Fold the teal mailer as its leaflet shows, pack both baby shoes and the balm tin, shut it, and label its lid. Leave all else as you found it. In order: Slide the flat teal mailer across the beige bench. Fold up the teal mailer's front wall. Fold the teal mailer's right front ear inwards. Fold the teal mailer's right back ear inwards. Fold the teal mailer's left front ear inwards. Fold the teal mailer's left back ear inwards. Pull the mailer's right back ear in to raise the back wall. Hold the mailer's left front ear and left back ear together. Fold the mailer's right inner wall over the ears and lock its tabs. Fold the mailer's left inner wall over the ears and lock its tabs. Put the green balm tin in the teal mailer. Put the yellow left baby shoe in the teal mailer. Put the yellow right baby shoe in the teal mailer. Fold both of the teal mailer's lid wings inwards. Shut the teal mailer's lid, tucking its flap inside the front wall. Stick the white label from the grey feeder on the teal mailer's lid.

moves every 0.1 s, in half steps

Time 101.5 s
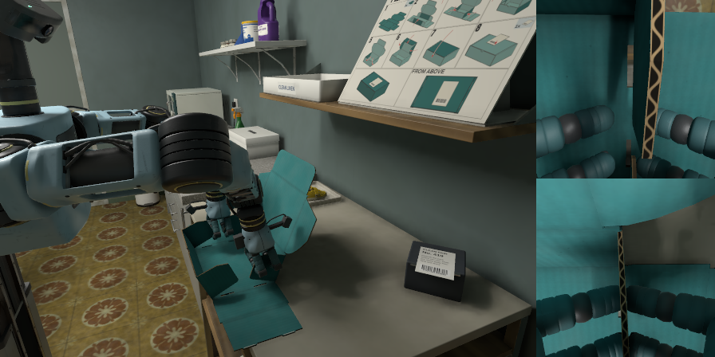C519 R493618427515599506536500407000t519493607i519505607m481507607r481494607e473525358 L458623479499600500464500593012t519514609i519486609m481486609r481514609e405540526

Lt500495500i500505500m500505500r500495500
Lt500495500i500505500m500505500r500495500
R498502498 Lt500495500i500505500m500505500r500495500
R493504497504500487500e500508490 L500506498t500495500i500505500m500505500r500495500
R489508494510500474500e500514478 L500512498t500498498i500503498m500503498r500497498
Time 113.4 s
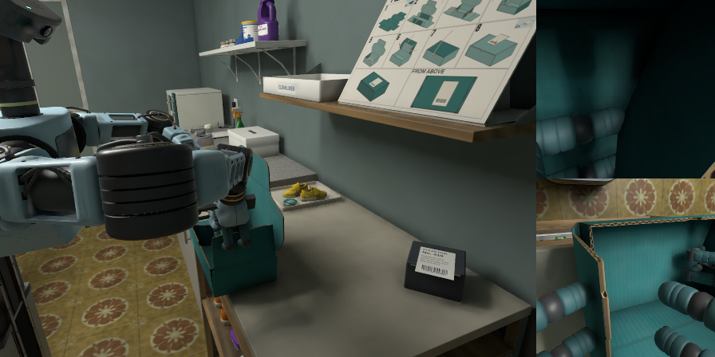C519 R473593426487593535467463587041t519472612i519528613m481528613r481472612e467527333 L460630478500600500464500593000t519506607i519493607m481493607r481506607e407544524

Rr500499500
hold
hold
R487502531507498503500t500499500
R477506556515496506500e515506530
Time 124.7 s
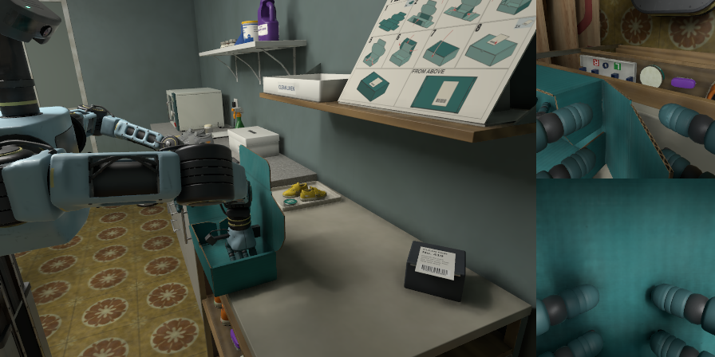C519 R477629446500600500463500593031t519476609i519524609m481524609r481476609e472539379 L430606497520585451467553578041t519529613i519471613m481471613r481529613e348538539

Rt500498501 L543472489511500504500e550492510
Ri500502501 L553496516507500503500e558492509
L563504526506502501500e564492508
Ri500503501m500501501 L564492510506502501500e568492507
L557470479509500503500
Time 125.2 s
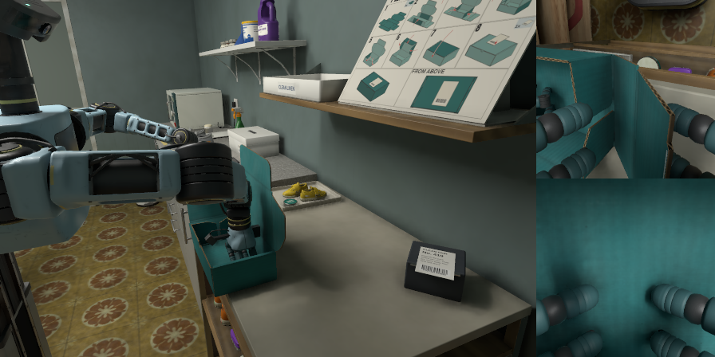C519 R477630447500600500463500593032t519476609i519524609m481525609r481476609e472539379 L441603498518588456467548581041t519529613i519471613m481471613r481529613e360536541

L550454447511500504500
L544450422513500504500
L540458410513500504500
L538470407511500504500
L530480422509500503500
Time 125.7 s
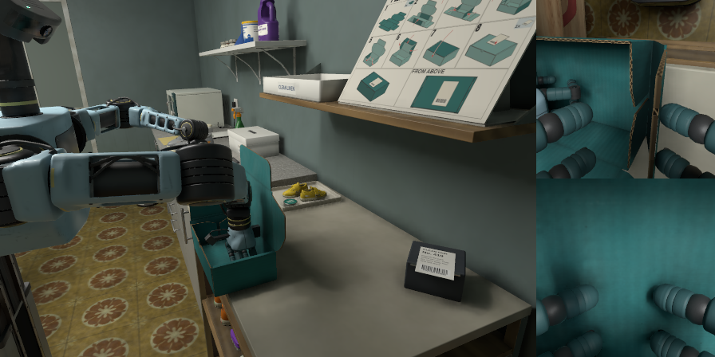C519 R477630447500600500463500593033t519476609i519525609m481525609r481476609e472539379 L450594484515592463465539585041t519529613i519471613m481471613r481529613e376533540

L518490450
Ri500501502
hold
hold
Rm500500501r500499500
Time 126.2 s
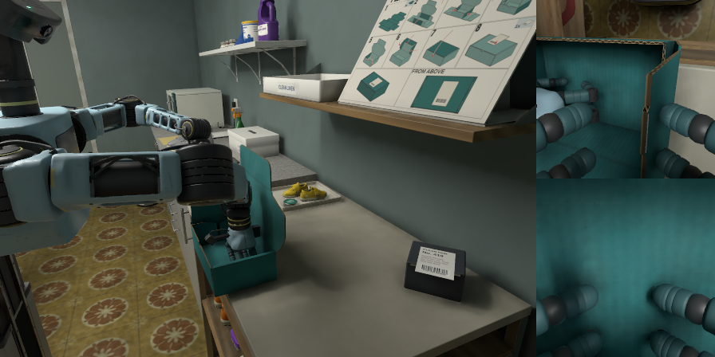C519 R477629447500600500463500593032t519476609i519524609m481525609r481476609e472539379 L453593479514593465465538586041t519529613i519471613m481471613r481529613e381532538

hold
L501500496
hold
L501502496
hold
Rt500500501
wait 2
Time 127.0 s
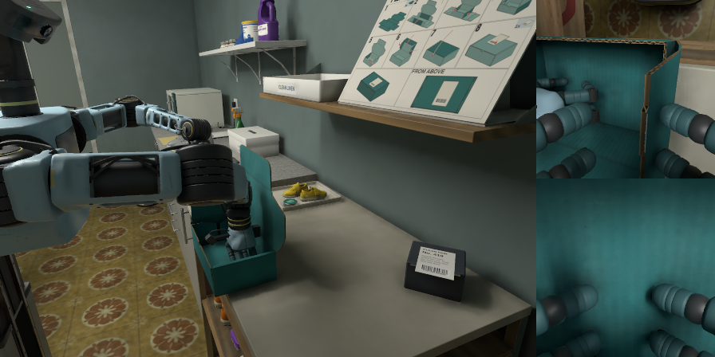C519 R477629447500600500463500593032t519476609i519524609m481524609r481475609e472539379 L453594478514593465465538586041t519529613i519471613m481471613r481529613e382532538

Rr500501500 L511502470493500497500
Ri500501501 L522506446485500494500
L526514435472500490500
L521522444463500486500
L512532464457500483500
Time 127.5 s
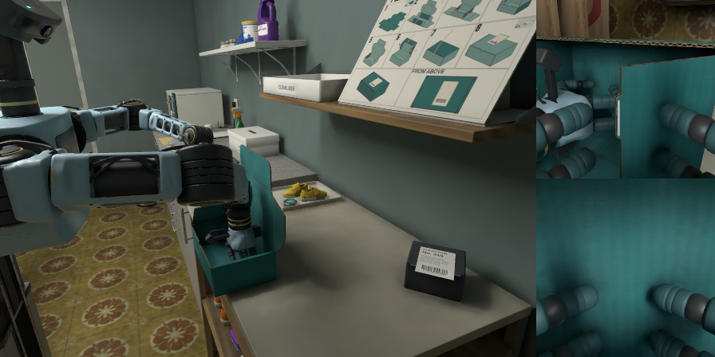C519 R477629447500600500463500593032t519476609i519524609m481524609r481476609e472539379 L457596469519585452468552579041t519529613i519471613m481471613r481529613e384535538

L505536483456500481500
L494528511459500482500
L484516537463498484500
L477510558471498486500
L474510565480498491500
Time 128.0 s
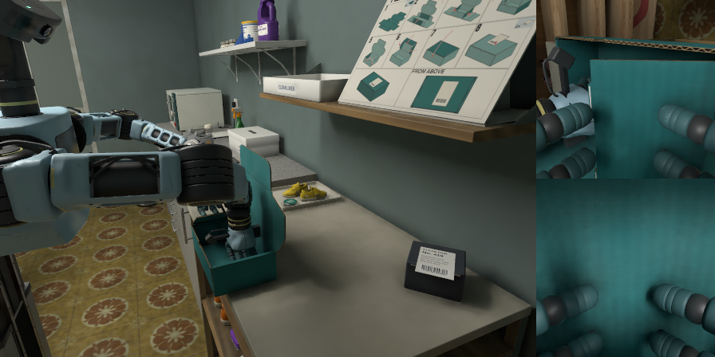C519 R477629447500600500463500593032t519476609i519524609m481524609r481476609e472539378 L455600473528567431474574562040t519528612i519471613m481471613r481528612e373543540

L476524554489500494500
Rt500501500 L482536539r500501501
L491548518504502501500
L498550502515500508500
L504542487528500512500e540490498
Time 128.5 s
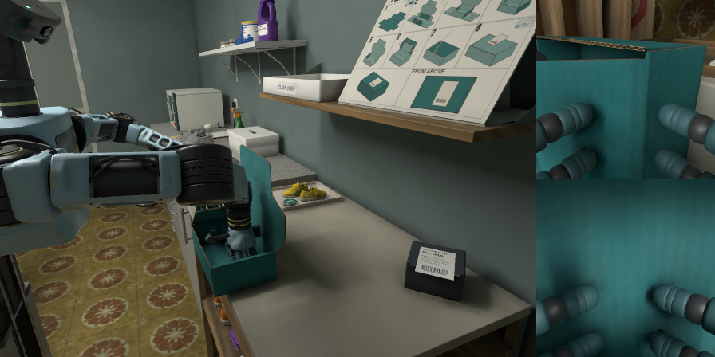C519 R477630447500600500463500593032t519476609i519524609m481524609r481476609e472539378 L452608480528568432474574563041t519529613i519471613m481471613r481529613e368545540

L507532481537500516500e554482495
Rt500499500 L507520479543500517500
Rm500499500 L505514483546500519500
L504512487548500519500
Ri500501501 L505512491548500519500
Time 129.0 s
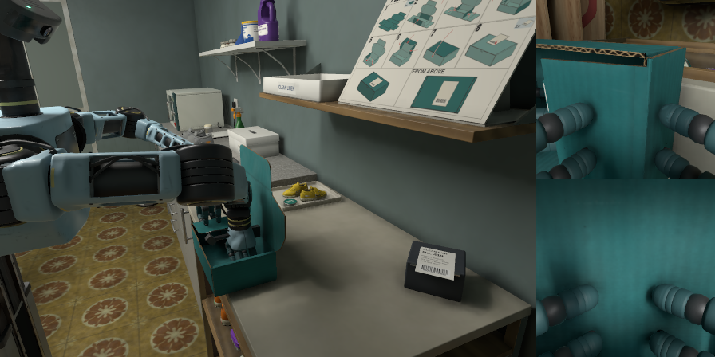C519 R477630447500600500463500593032t519476609i519524609m481524609r481476609e472539378 L453612477518587455467549581041t519529613i519471613m481472613r481529613e379541539

Rt500500501 L503512493548500519500
Rm500500501r500499501 L503512495548500519500
L501518496548500519500
L501524496548500519500r500500499
L500536498543498517500
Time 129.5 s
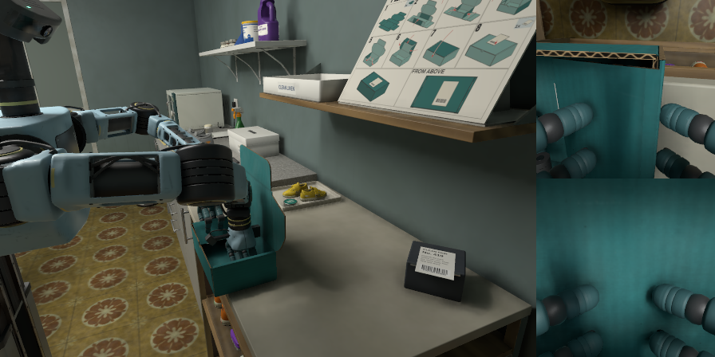C519 R477630447500600500463500593032t519476609i519524609m481524609r481476609e472539379 L453616477506599485463516592041t519529613i519471613m481471613r481529613e394537534

L500544498539498514500t500497497r500497497
L500548498526500510500t500497499i500505499m500505499r500496499
Rt500499501 L500544498515500506500t500497499i500506498m500506498r500496499
L498536498509500505500i500506498m500506498r500496500e523510482
L498528500509500505500t500497500r500495499e520506485
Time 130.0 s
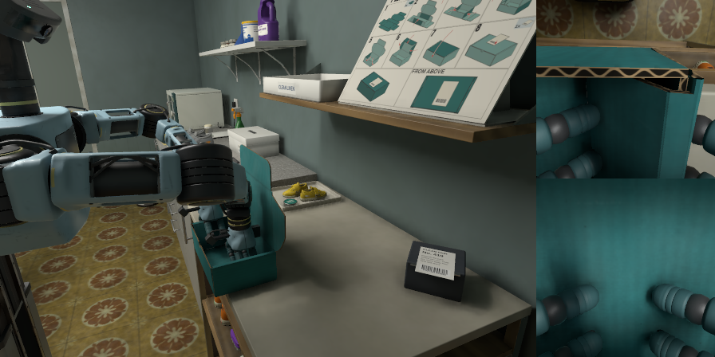C519 R477630447500600500463500593032t519476609i519524609m481524609r481476609e472539379 L453624478500600501462499592033t519526611i519477611m481477611r481526612e403539528

L498520500511500504500t500495498i500504498m500504498r500493497e520502485
L498518502511500504500t500494496i500504497m500505497r500492495e516504487
L498514502i500505496m500505496r500492495e513502490
L496512501t500492496i500507496m500507496r500490495e505506495
L496508501i500507497m500507497e500502500
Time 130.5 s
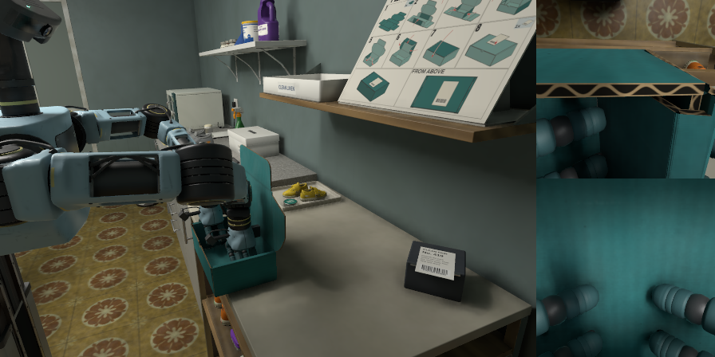C519 R477630447500600500463500593032t519476609i519524609m481524609r481476609e472539379 L453626480498600506462493592023t519521608i519481607m481481607r481521608e406539526

L496506503r500491496e496504503
L496506503494500499500t500494497i500507497m500507497
Rm500501501 L496506503485500496500r500491496
L497506505478500491500i500507496m500508496
L497504505474500490500
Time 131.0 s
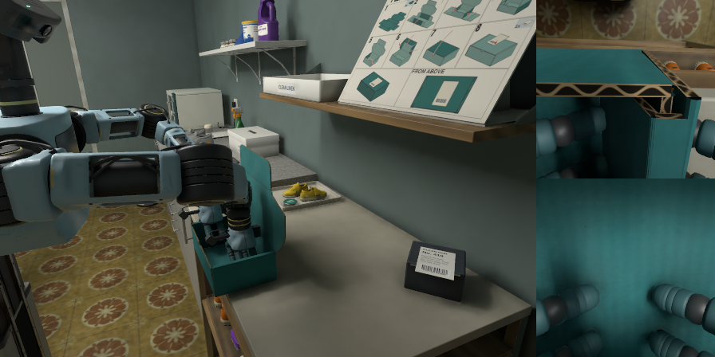C519 R477630447500600500463500593032t519476609i519524609m481524609r481476609e472539379 L452627480501600499462501592020t519518607i519482607m481482607r481517606e403539528

L497504505472500488500t500495497i500509495m500509495r500492496
L497504505472500488500m500510494r500493497
L496502503476500490500t500496497i500509494r500494498
Rr500498501 L498502502481500493500i500509494m500509494
Rt500498501 L498500500t500496497m500509494
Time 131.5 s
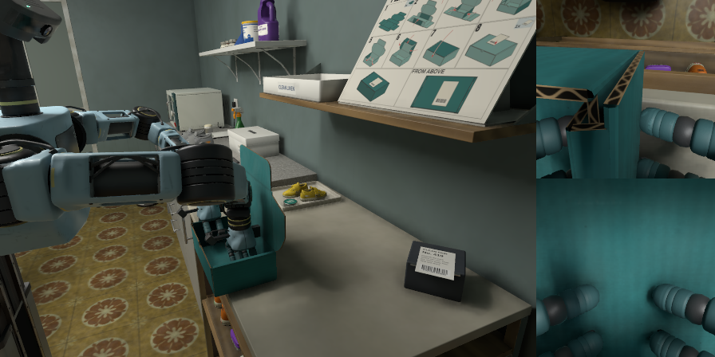C519 R477630447500600500463500593032t519476609i519524609m481524609r481476609e472539379 L452627480507598483462519591012t519515606i519486606m481486606r481513603e394541533

Li500508494m500508493r500496500
Lt500497497m500508494
Ri500500502 Li500506495r500497501
Lt500492496i500510495m500511494r500492500
hold
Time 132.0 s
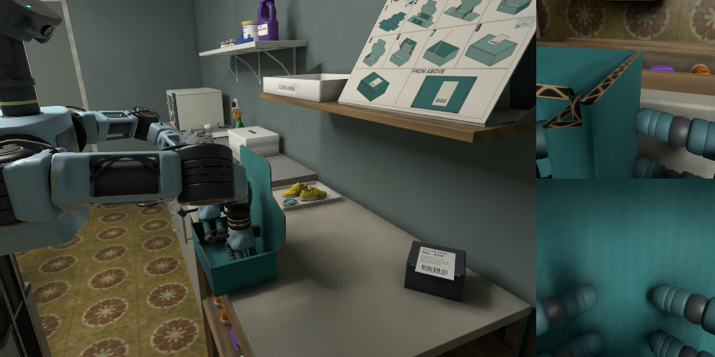C519 R477630447500600500463500593032t519476609i519524609m481524609r481476609e472539379 L452627481508598481462520590005t519511606i519490605m481490605r481510604e393542534

hold
Li500509494
Rr500499501 L500502498500502502500t500495497i500507495m500508494r500495500
L500504498511502506500t500497498i500505497m500506496r500497502
L498506498524500510500t500498499i500503498m500504497r500499503
Ri500501501 L498508498531500513500t500499499i500502499m500503498r500501503
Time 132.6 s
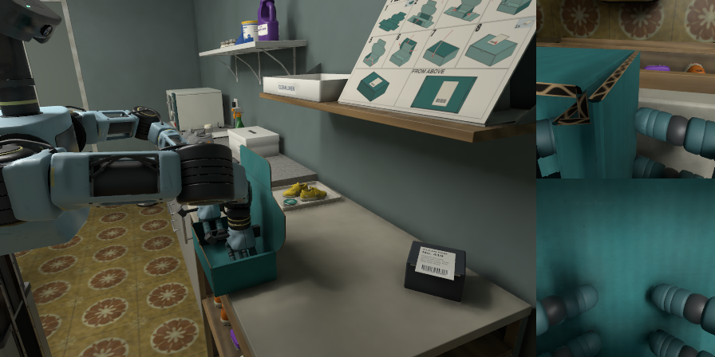C519 R477629447500600500463500593032t519476609i519524609m481524609r481475609e472539379 L452627481506599486463515591005t519511607i519490606m481490606r481511606e395541533

L500510498531500513500i500501499m500502498r500501503
L500512498524500510500t500499499m500501499r500501502
Ri500502501 L500514498517500507500t500499500i500500501
Rr500500501 L500514498511500504500i500499501m500499501
L500516498t500500501
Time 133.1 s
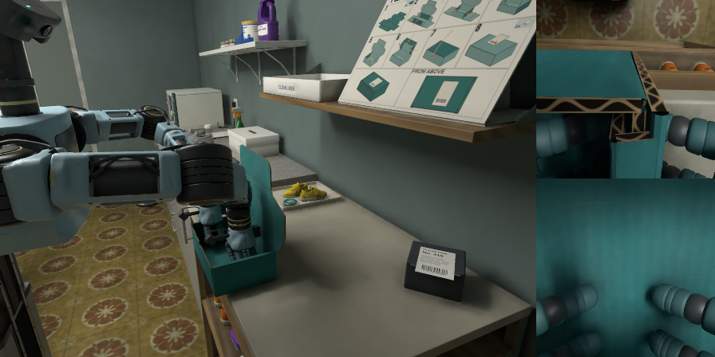C519 R477630447500600500463500593032t519476609i519524609m481524609r481476609e472539379 L452628481500600502462498593006t519512606i519490606m481490605r481513608e402540528

hold
Rm500502500 Lt500498500i500501501m500501501r500498500
L500514498t500499500i500501500r500497498
hold
Rt500499502 Lt500499500r500497498
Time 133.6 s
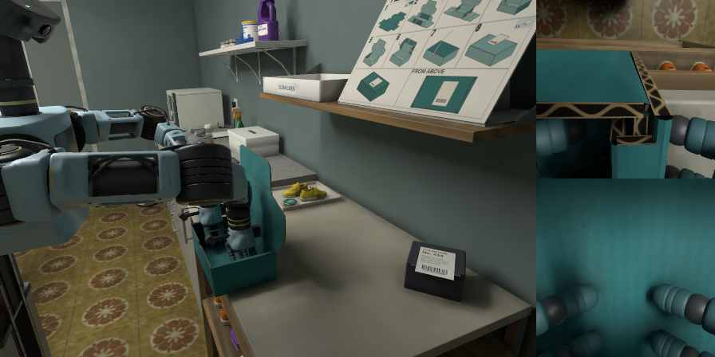C519 R477630447500600500463500593032t519476609i519524609m481525609r481476609e472539379 L452628482500600502462498593006t519512607i519489607m481490606r481512608e403541528

Li500501500
Rm500500501
Rr500499501
R499490496m500499500 L499510496500500502500t500497499i500504499m500504499r500495497
R497454496t500499501 L499502496498500500500t500496498i500506497m500506497r500493495
R497414496i500500501 L499498496496500499500
R497376496t500500499i500499499r500500499
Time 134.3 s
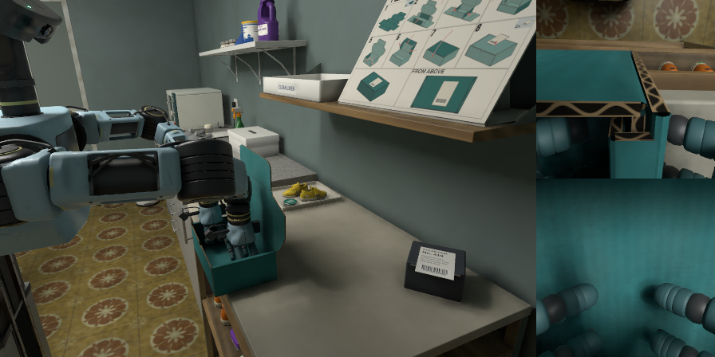C519 R477624446500600500463500593034t519475610i519525610m481524609r481476610e472536377 L452628481500600501462499593005t519511607i519491607m481491607r481512608e402541529

R501364484500494500500t500501499 L504498499
R508364464500480500500 L517498505
R520380438500460500500 L532498511e518498487
R532400410498438500500 L547498517500502500500e525498482
R543418390498424500500 L558498521
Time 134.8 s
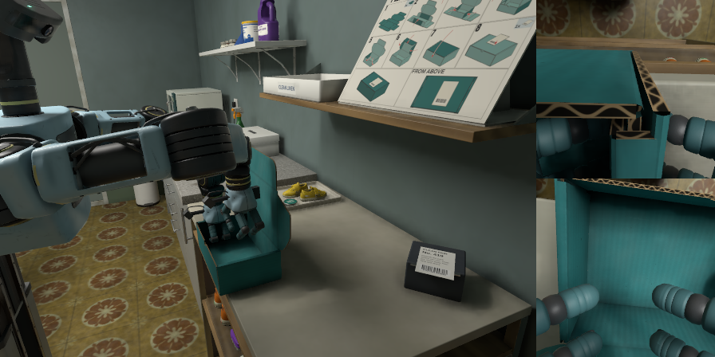C519 R480598439501600501447500585032t519476610i519524609m481524609r481476609e473523364 L456628483500600500462500593005t519512607i519491607m481490607r481511608e403540528

R547428379498416502500 L562500522
R551430376498412502500 L558498523
R551432376498412500500e473484393 L550500520
R549432377498412500500 L537498514t500498499i500503498m500503498r500497498
R549432377498412500500 L520500509t500500499i500500499m500501500r500501500
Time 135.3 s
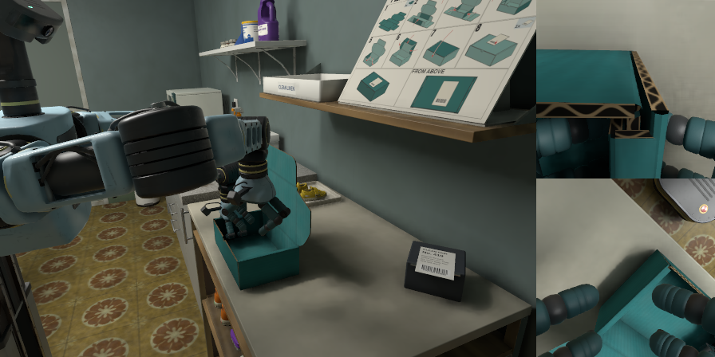C519 R491584414500600501408500539032t519476610i519524609m481524609r481476609e469519341 L468628487500600500463500593005t519512608i519490607m481490607r481512608e408541524

R546436381498416500500 Lt500502500i500498500m500498500r500502500
R543442390498424500500 Lt500504500i500496500m500496500r500504500
R536450407498436498500 L498486500t500511500i500488500m500488500r500510499
R529460426498448498500 L496462501t500512501i500487501m500486501r500511500
R518472450498464498500 L492428501t500508502i500490502m500490502r500509501
